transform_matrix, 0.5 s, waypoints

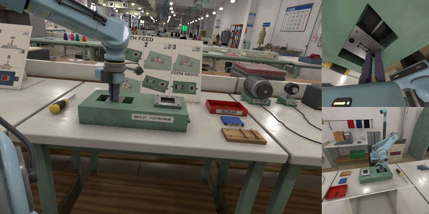R 562 -23 77, 0 0 -100, -58 -81 0, 7. Base. Camera -56 -173 298, 93 -1 -36, 3 -100 8
matrix: 0.813 -0.582 0.000 0.562 -0.582 -0.813 0.003 -0.023 -0.001 -0.002 -1.000 0.077; gripper: 0.007
base: 0.000 0.000 0.000

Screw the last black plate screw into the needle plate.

matrix: 0.965 0.264 0.000 0.566 0.264 -0.965 0.002 -0.026 0.000 -0.002 -1.000 0.077; gripper: 0.022
